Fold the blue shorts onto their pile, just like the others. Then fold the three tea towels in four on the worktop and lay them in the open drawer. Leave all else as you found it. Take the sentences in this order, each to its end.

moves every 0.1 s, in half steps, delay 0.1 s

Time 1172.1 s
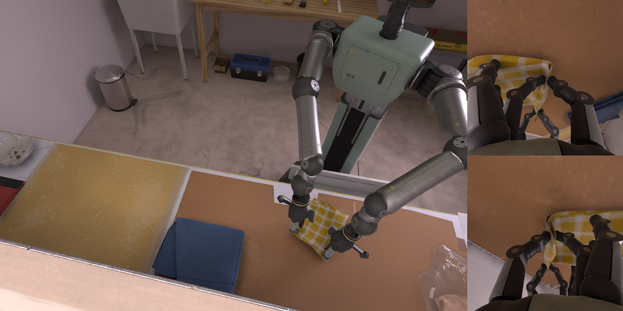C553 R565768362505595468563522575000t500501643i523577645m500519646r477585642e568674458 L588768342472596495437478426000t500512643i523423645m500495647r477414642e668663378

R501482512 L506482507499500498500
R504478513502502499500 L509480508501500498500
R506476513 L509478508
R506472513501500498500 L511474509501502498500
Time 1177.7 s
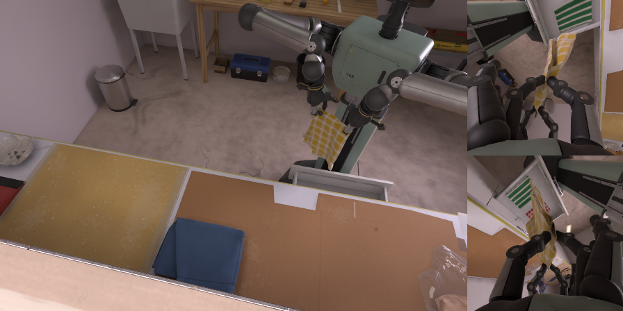C553 R592713467534594502563476574000t500501643i523577645m500519646r477586642e519640522 L616712447497594534437524426000t500512643i523423645m500495647r477414642e683632384

hold
hold
hold
hold
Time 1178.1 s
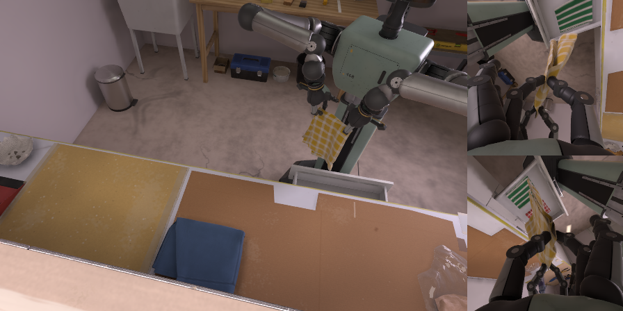C553 R593712467534594502563476574000t500501643i523577645m500519646r477586642e519640522 L616712447497594534437525427000t500512643i523423645m500495647r477414642e683632384

R502500501
hold
hold
R502498501
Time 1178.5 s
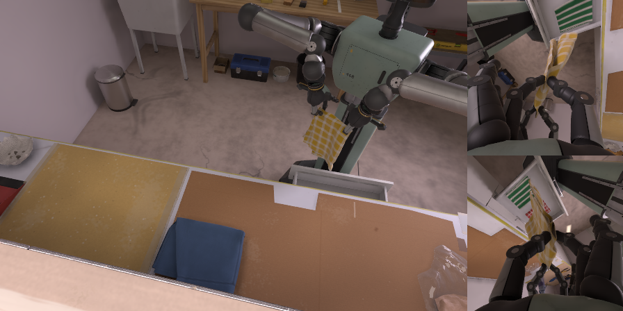C553 R593713467534594502563476574000t500501643i523577645m500519646r477586642e519640522 L616712447497594534437525427000t500512643i523423645m500495647r477414642e683632384

hold
hold
hold
hold
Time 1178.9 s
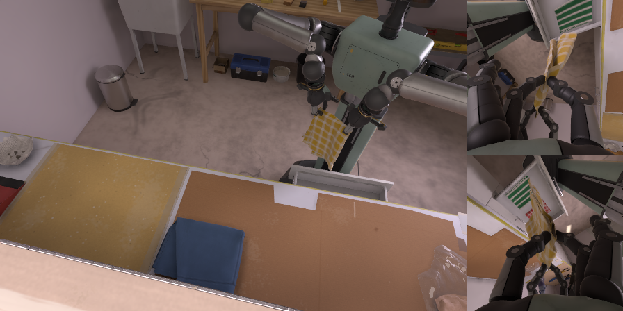C553 R593713467534594502563476574000t500501643i523577645m500519646r477586642e519640522 L616712447497594534437525427000t500512643i523423645m500495647r477414642e683632384

hold
hold
hold
B496501503
B488503511
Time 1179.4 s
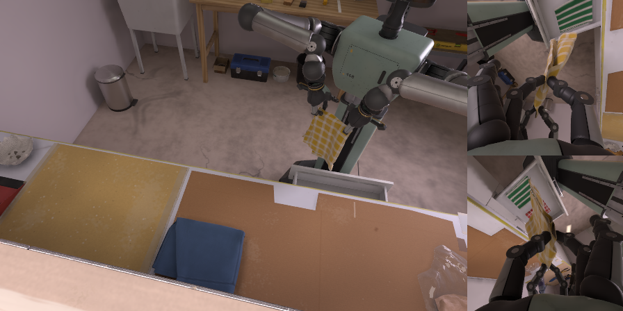C553 R593713467534594502563476574000t500501643i523577645m500519646r477586642e519640522 L617713447497594534437525426000t500512643i523423645m500495647r477414642e684632384

L505498503 B477506520
B466509529
B456511537
B449512544
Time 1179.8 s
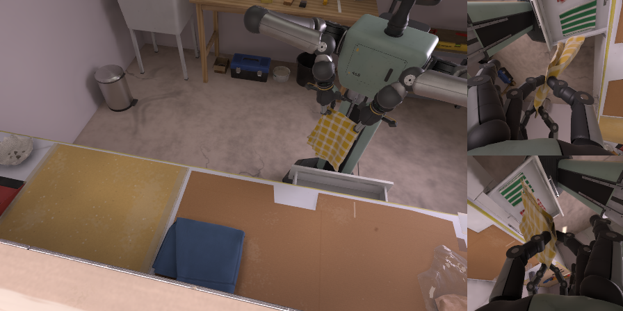C553 R605713470534594505557476578000t500501643i523577645m500519646r477586642e526640520 L630713451495594534442525422000t500512643i523423645m500495647r477414642e698632391

B443513550
B439514554
B436514556
B437514555
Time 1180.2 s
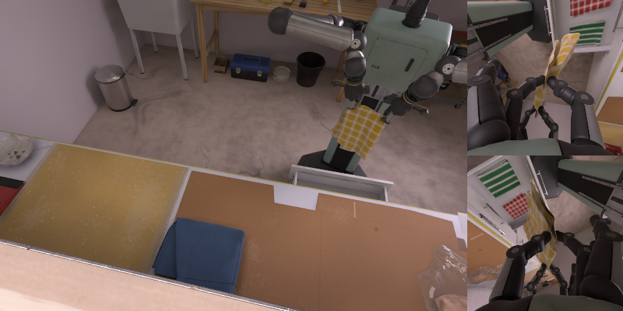C553 R638713480532594510543476587000t500501643i523577645m500519646r477587642e553640516 L666712467489594532457525413000t500512643i523423645m500495647r477414642e746632422

B438513554
B441513551
B447512546
B454511540
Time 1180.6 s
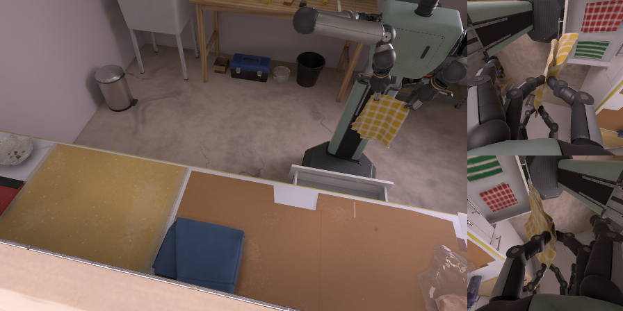C553 R662712493530594515530476592000t500501643i523577645m500519646r477587642e569640516 L691712484484594530469524408000t500512643i523423645m500495647r477414642e773632447

B463509533
B473507525
B484504515
hold
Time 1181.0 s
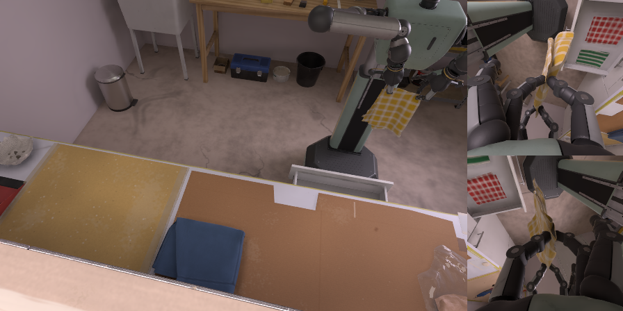C553 R676712503528594517522476595000t500501643i523577645m500519646r477587642e584640517 L706712496481594529478524406000t500512643i523423645m500495647r477414642e793632470

hold
hold
hold
hold
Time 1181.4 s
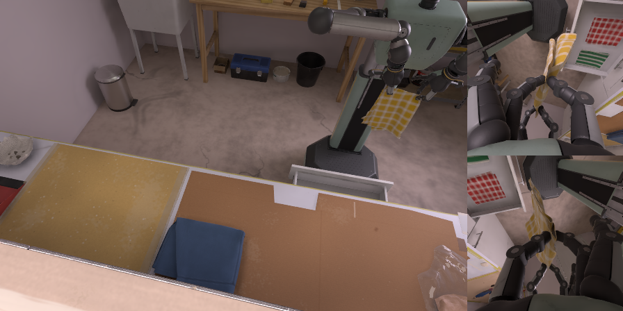C553 R675713502529594518521475595000t500501643i523577645m500519646r477587642e585640517 L706713496482594529478525406000t500512643i523423645m500495647r477414642e795632472

hold
hold
hold
hold
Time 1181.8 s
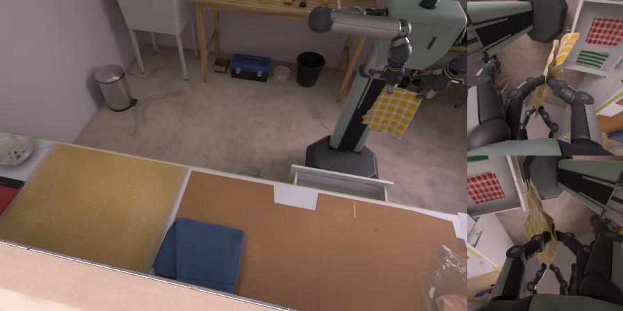C553 R676712504529594517521476595000t500501643i523577645m500519646r477587642e585640518 L706712497482594529478524406000t500512643i523423645m500495647r477414642e795632472

hold
hold
hold
hold
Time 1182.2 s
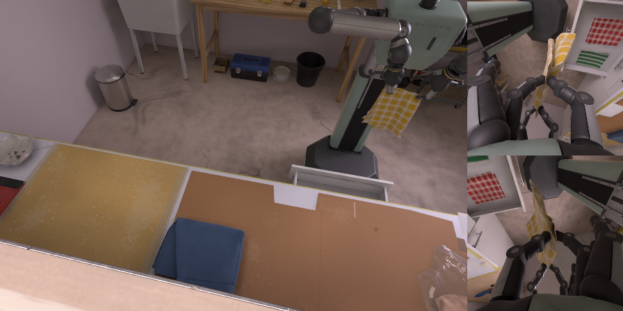C553 R676713503529594518521476595000t500501643i523577645m500519646r477587642e585640518 L706712496482594529478525406000t500512643i523423645m500495647r477414642e795632472

hold
hold
hold
hold
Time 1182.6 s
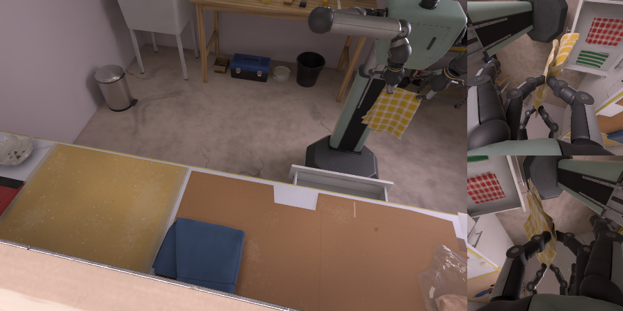C553 R676713503529594518521476595000t500501643i523577645m500519646r477587642e585640518 L706712496482594529478525406000t500512643i523423645m500495647r477414642e795632472

hold
hold
hold
hold
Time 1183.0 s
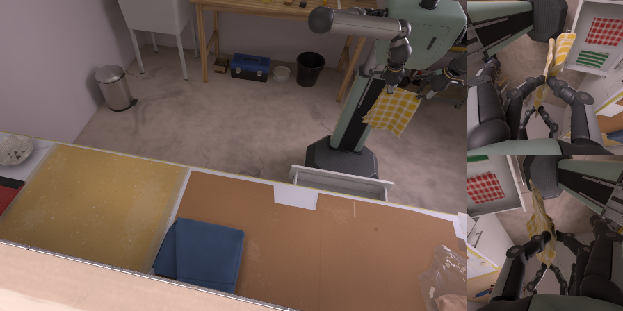C553 R676713503529594518521476595000t500501643i523577645m500519646r477587641e585640518 L706712496482594529478525406000t500512643i523423645m500495647r477414642e795632472

hold
hold
hold
hold
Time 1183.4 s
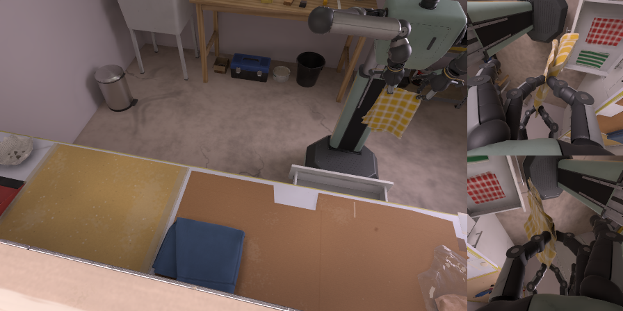C553 R676713503529594518521476595000t500501643i523577645m500519646r477587641e585640518 L706712496482594529478525406000t500512643i523423645m500495647r477414642e795632472

hold
hold
hold
hold
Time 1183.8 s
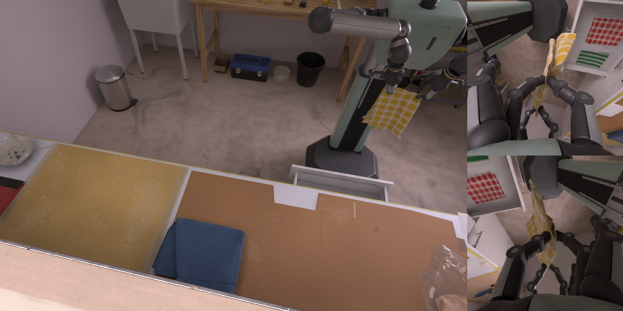C553 R676713503529594518521476595000t500501643i523577645m500519646r477587641e585640518 L706712496482594529478525406000t500512643i523423645m500495647r477414642e795632472

hold
hold
hold
hold
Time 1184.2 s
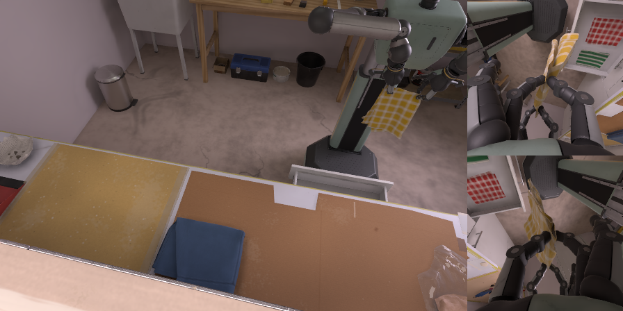C553 R676713503529594518521476595000t500501643i523577645m500519646r477587641e585640518 L706712496482594529478525406000t500512643i523423645m500495647r477414642e795632472

hold
hold
hold
hold
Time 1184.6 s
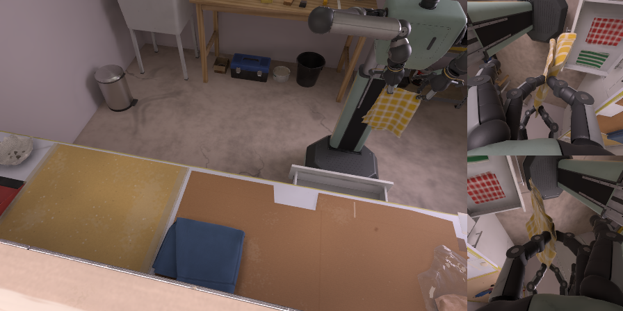C553 R676713503529594518521476595000t500501643i523577645m500519646r477587641e585640518 L706712496482594529478525406000t500512643i523423645m500495647r477414642e795632472

hold
R501500502 L501500502
R501506502e500508500 L501506502e500508500
R501514502e500516500 L501514502e500516500
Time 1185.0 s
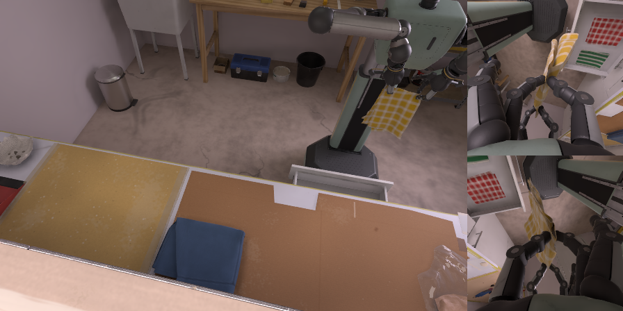C553 R676713503529594518521476595000t500501643i523577645m500519646r477587641e585640518 L706713496482594529478525406000t500512643i523423645m500495647r477414642e795632472

R501520502e500524500 L501520502e500524500
R501526502e500530500 L501526502e499530498
R501534504e499538498 L501534504e499538498
R501542504e499542498 L501542504e499542498
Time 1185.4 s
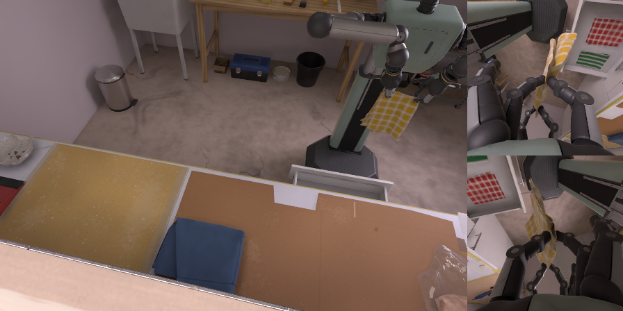C553 R676718503529594518521476595000t500501643i523577645m500519646r477587641e585645518 L706718496482594529478525406000t500512643i523423645m500495647r477414642e795637472

R501548502e501546498 L501548502e499546496
R501550502e501548496 L501550502e497546497
R501544502e499546498 L501544502e499544498
R501540502e500542500 L501540502e500544500
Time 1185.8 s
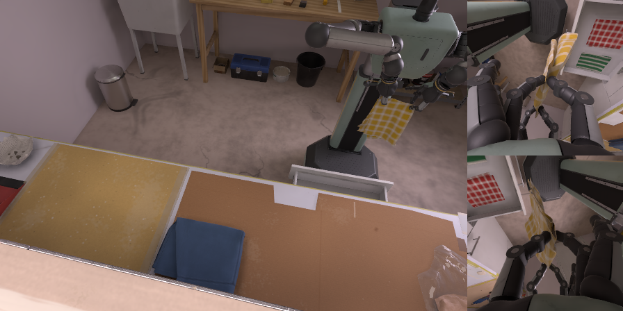C553 R676729503529594518521476595000t500501643i523577645m500519646r477587641e585655517 L706729497482594529478525406000t500512643i523423645m500495647r477414642e795647471

R501538502e500542500 L501540502e500544500
R501540504e500544500 L501540502e500542500
R501544502e499546498 L501542502e499544498
R501542502e500542500 L501540502e499544498
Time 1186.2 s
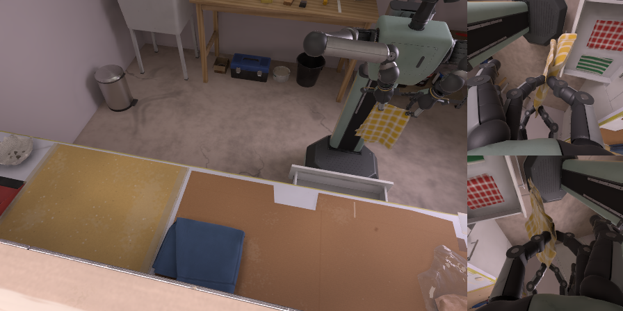C553 R676739503529594518521476595000t500501643i523577645m500519646r477587641e585664517 L706738496482594529478525406000t500512643i523423645m500495647r477414642e795656471

R501540502e500542500 L501542502e500544500
R501542502e500544500 L501542502e500544500
R501544502e499546498 L501542502e499544498
R501540502e499544498 L501540502e499542498
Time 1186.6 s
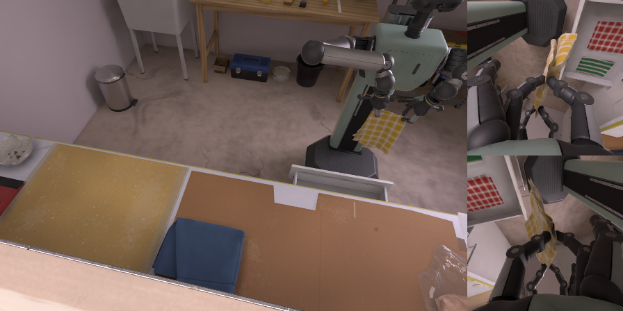C553 R676748503529594518521476595000t500501643i523577645m500519646r477587641e585674517 L706748496482594529478525406000t500512643i523423645m500495647r477414642e795666471

R501538502e500540500 L501538502e500540500
R501540502e500542500 L501542502e500544500
R501540502e500544500 L501540502e500544500
R501542502e500544500 L501542502e500544500
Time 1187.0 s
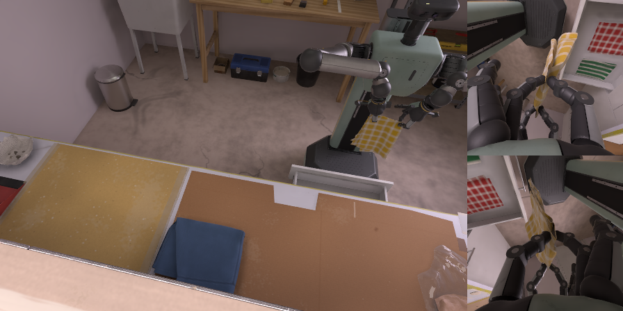C553 R676757503529594518521476595000t500501643i523577645m500519646r477587641e585683517 L706758496482594529478525406000t500512643i523423645m500495647r477414642e795675471

R501542502e500544500 L501542502e500544500
R501542502e500546500 L501542504e499546498
R501542502e499546498 L501542502e499546498
R501542502e499544498 L501542502e500544500
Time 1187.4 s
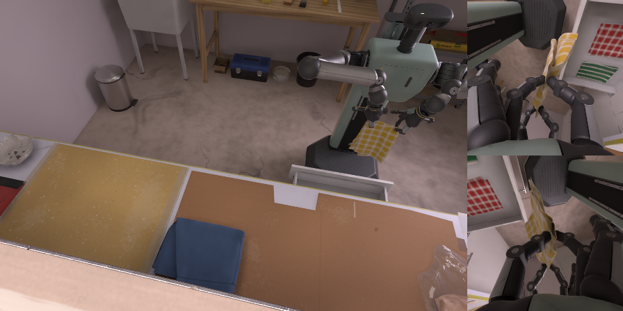C553 R676767503529594518521476595000t500501643i523577645m500519646r477587641e585693517 L706767497482594529478525406000t500512643i523423645m500495647r477414642e795685471

R501544502e500544500 L501544502e500544500
R501540502e500544500 L501540502e500544500
R501542504e500544500 L501542502e500544500
R501544502e500544500 L501542502e499544498
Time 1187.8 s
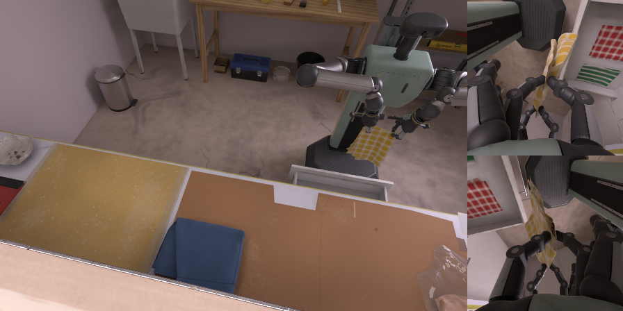C553 R676777503529594518521476595000t500501643i523577645m500519646r477587641e585702517 L706777497482594529478525406000t500512643i523423645m500495647r477414642e795695471

R501542502e499544498 L501542502e499544498
R501538502e499544498 L501540502e500542500
R501538502e500542500 L501540502e500542500
R501540502e500542500 L501538502e500544500
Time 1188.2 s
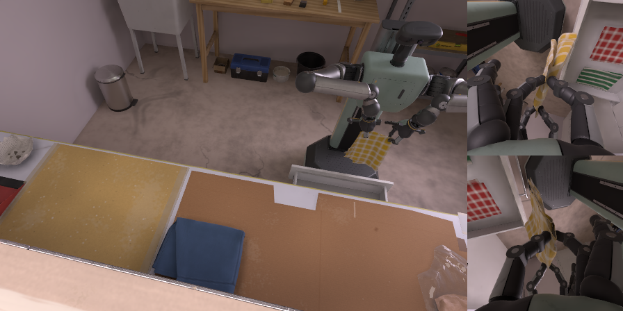C553 R676786503529594518521476595000t500501643i523577645m500519646r477587641e585712517 L706786497482594529478525406000t500512643i523423645m500495647r477414642e795704471

R501536502e501540502 L501534502e502542501
R501528502e499536502 L502528501e503536503
R501520502e501526502 L502522501e501526502
R499514502e500516500 L501514502e499516498
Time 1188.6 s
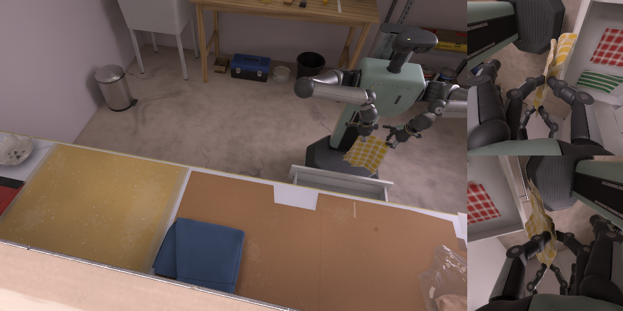C553 R676794503529594518521476595000t500501643i523577645m500519646r477587641e585720518 L706793497482594529478525406000t500512643i523423645m500495647r477414642e795713472

Re499508498 L501508502e498508499
R501502502
L501500502
hold
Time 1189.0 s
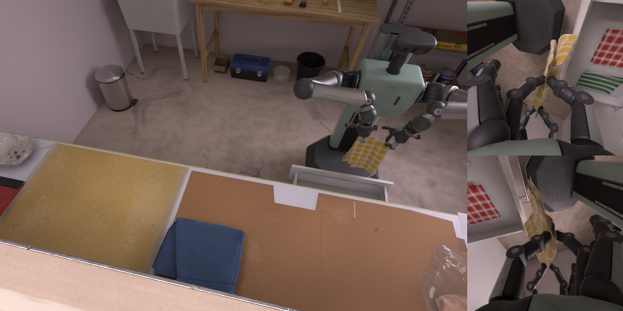C553 R676795503529594518521476595000t500501643i523577645m500519646r477587641e585722518 L706795497482594529478525406000t500512643i523423645m500495647r477414642e795715472

hold
hold
hold
hold
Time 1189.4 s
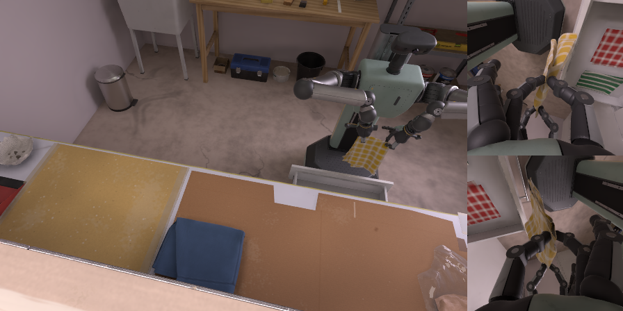C553 R676795503529594518521476595000t500501643i523577645m500519646r477587641e585722518 L706795497482594529478525406000t500512643i523423645m500495647r477414642e795715472

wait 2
R499500504 L501502504
L500504506
R500502506 L501506510
R500502508 L501508512
R500502508502500499500 L501510512
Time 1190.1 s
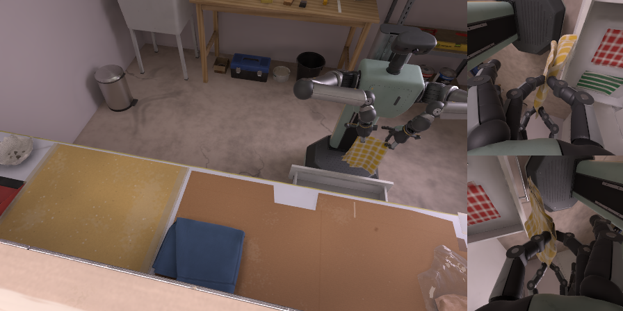C553 R676795504529594518521476595000t500501643i523577645m500519646r477587641e585723518 L706796498482594529478525406000t500512643i523423645m500495647r477414642e795715471

R500502508 L501510510502498499500
R500502508 L501508510
R500500506 L503508512
R500500506 L503508510
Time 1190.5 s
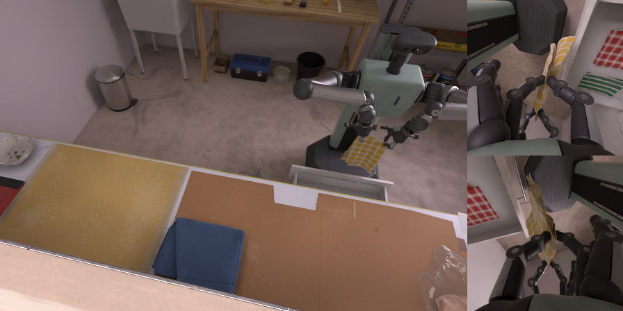C553 R676796506529594518521475594000t500501643i523577645m500519646r477587641e584723518 L706798500482594529479526406000t500512643i523423645m500495647r477414642e794717470

R500500506502498499500 L502506508
hold
R501500502500500500500 L501500502
hold
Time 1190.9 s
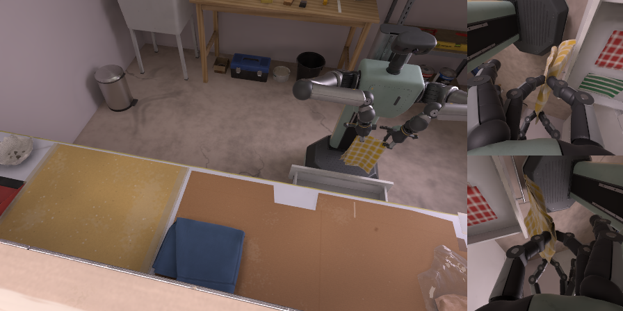C553 R676796506529594519521474594000t500501643i523577645m500519646r477587641e584724518 L707799501482594529479526406000t500512643i523423645m500495647r477414642e794717470

hold
hold
hold
hold
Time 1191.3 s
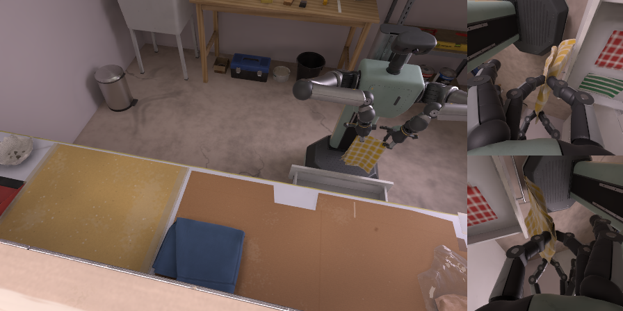C553 R676796506529594519521474594000t500501643i523577645m500519646r477587641e584724518 L707800501482594529479526406000t500512643i523423645m500495647r477414642e794717470

L502500499
hold
R501498502
hold
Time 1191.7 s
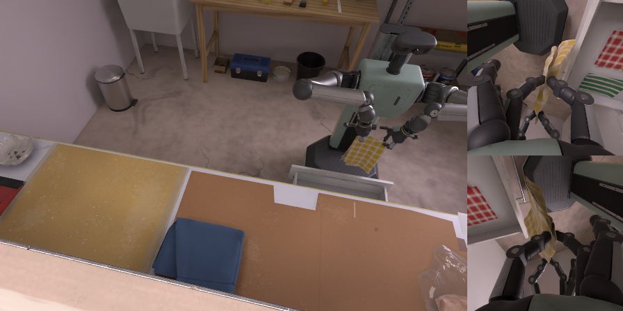C553 R676796506529594519521474594000t500501643i523577645m500519646r477587641e584724518 L707800501482594529479526406000t500512643i523423645m500495647r477414642e794717470

hold
hold
hold
hold
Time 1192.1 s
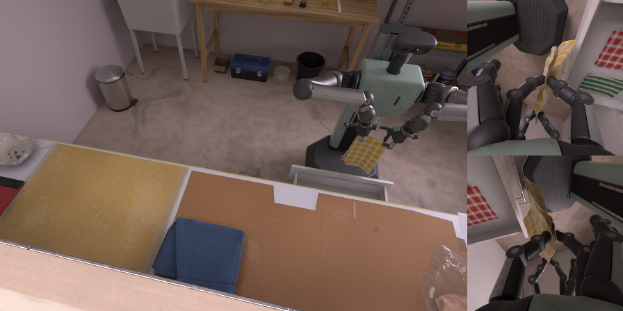C553 R676796506529594519521474594000t500501643i523577645m500519646r477587641e584724518 L707800501482594529479526406000t500512643i523423645m500495647r477414642e794717470

hold
hold
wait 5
R499502502 L503502503
R499508504 L504506505
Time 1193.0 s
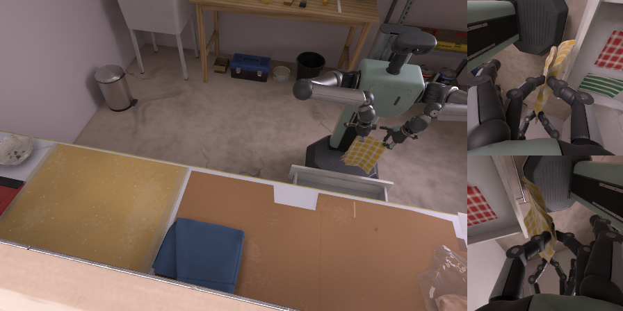C553 R676796506529594519521474594000t500501643i523577645m500519646r477587641e584724518 L707800501482594529479526406000t500512643i523423645m500495647r477414642e794717470

R501512504 L502510506502500499500
R501516504502500499500 L502512506
R499522502 L502516506
R499526502 L502520506
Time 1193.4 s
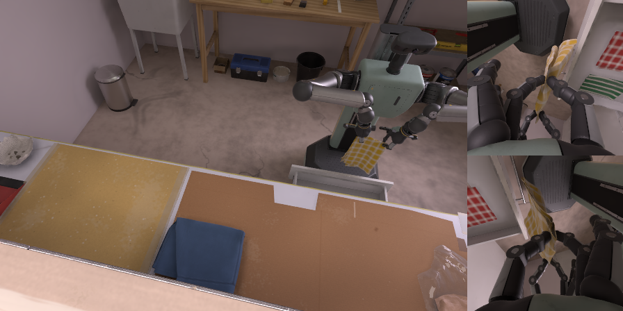C553 R676799507529594520521474594000t500501643i523577645m500519646r477587641e584725517 L707802502482594530479526406000t500512643i523423645m500495647r477414642e794719469

R501530502 L503524503502500499500
R501534504 L502528501
R501538502 L502534499
R498542501 L499538498496500501500
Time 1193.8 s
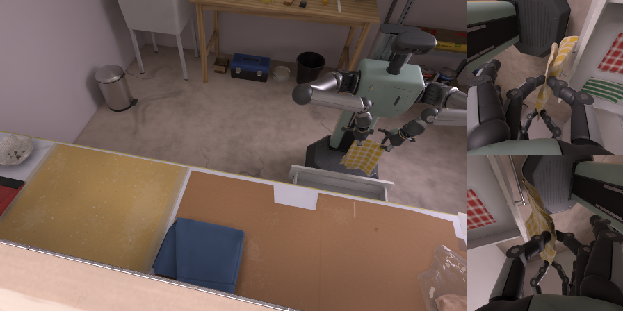C553 R676807507529593520521473594000t500501643i523577645m500519646r477587641e584731515 L707808502482593531479528406000t500512643i523423645m500495647r477414642e792723467

R497536497498500501500e504516493 L499532496
R498528494496500501500 L500524492e494508495
R496518487496500501500 L499516484496500501500
R493512477496500501500 L495510474
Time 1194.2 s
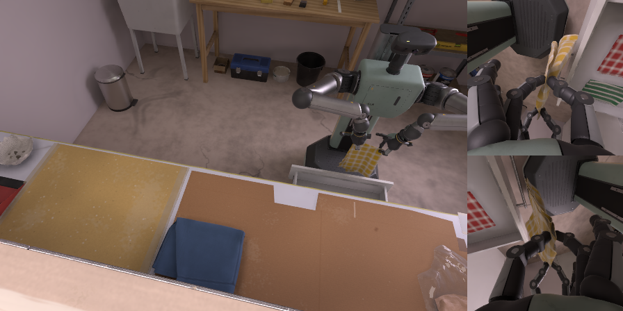C553 R676814506529594519521474594000t500501643i523577645m500519646r477587641e585733513 L707814501482594530479526406000t500512643i523423645m500495647r477414642e791726466

R492508465496500501500 L491506463496500501500
R490506459496500501500 L491504457496500501500
R490506457496500501500 L493504454496498501500
R489506455496500501500 L492506452496498501500
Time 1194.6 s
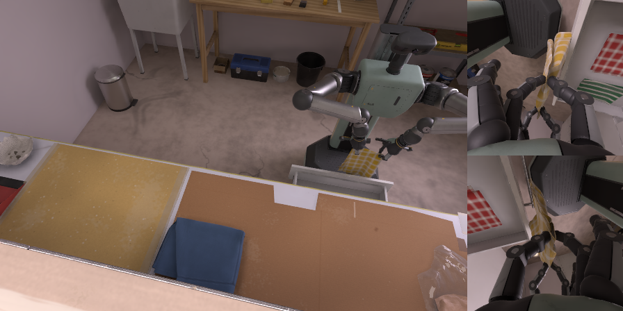C553 R674817497529594516521477595000t500501643i523577645m500519646r477587641e585735512 L705817492481594527479523405000t500512643i523423645m500495647r477414642e790727465

R490508457496500501500 L491506455496500499500
R488508460496500501500 L491508457494500500500
R489508464494500502500 L492510459494500502500e491496498
R491510463494500502500 L493510460494500502500e491496498
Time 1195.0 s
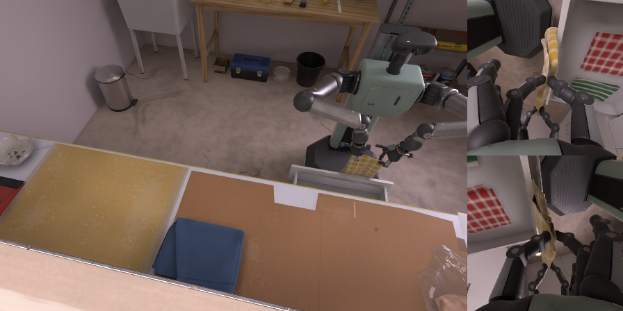C553 R672818489528595515521479595000t500501643i523577645m500519646r477587641e586736511 L703818483481595525479521405000t500512643i523423645m500495647r477414642e789727464

R490512465494500502500e508498491 L493510462e491504496
R490514465494500502500 L494512464496500501500
R490514465 L494514464494500502500
R490514467496500501500 L493514462494500500500
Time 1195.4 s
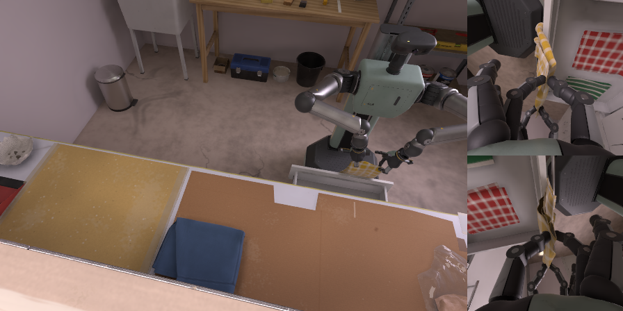C553 R670821481527596511521483596000t500501643i523577645m500519646r477587641e588736509 L701821474480595522478518404000t500512643i523423645m500495647r477414642e786728464

R490514467494500502500 L493516462494498500500
R491516469494500502500 L494516464494498502500
R493518469494500502500 L496518466494500502500
R490518467494500502500 L496518466494500502500
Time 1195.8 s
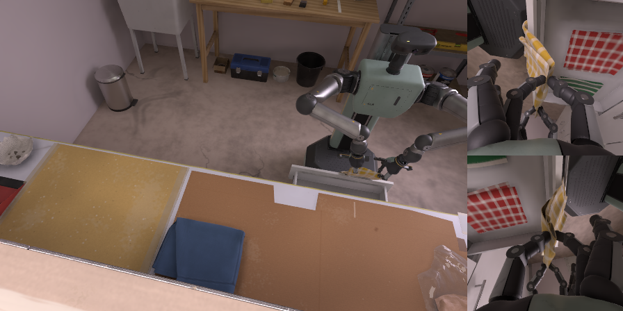C553 R669825473527596508522486597000t500501643i523577645m500519646r477587641e589737507 L699825466479596519478514403000t500512643i523423645m500495647r477414642e784730462

R490520467494500502500 L494520466494500502500
R491522469494500502500 L495520468494500500500
R492522471494500502500 L495522470494498500500
R492520473494500502500 L496520472494498502500
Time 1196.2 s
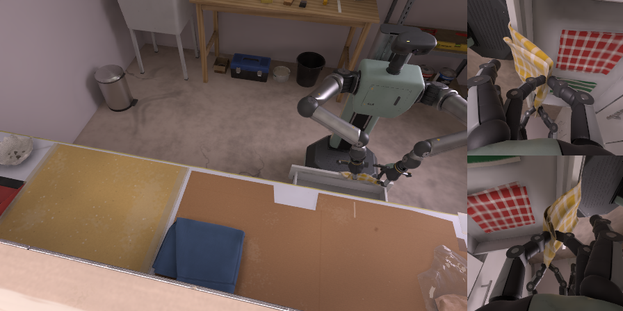C553 R667830465526596504522490597000t500501643i523577645m500519646r477587641e591740505 L697830459479596515478510403000t500512643i523423645m500495647r477414642e781732461

R491518478 L497518476494500502500
R492518481496500501500 L498516480
R494516485496500501500 L499514482496500501500
R494512487496500501500 L500512485
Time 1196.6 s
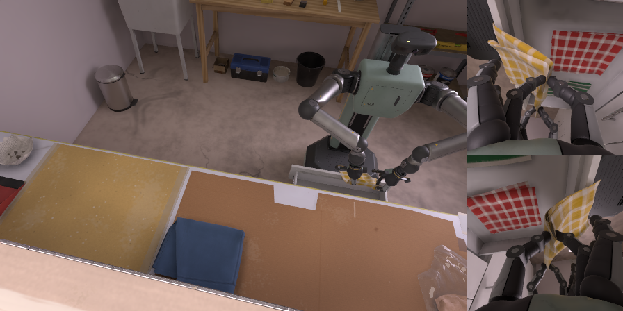C553 R666834460526597502522493597000t500501643i523577645m500519646r477587641e592742504 L696834453478597512478507403000t500512643i523423645m500495647r477414642e779735460

R495508491 L500508487496498501500
R496506493e505494496 L500506492
Re505494496 Le494496500
hold
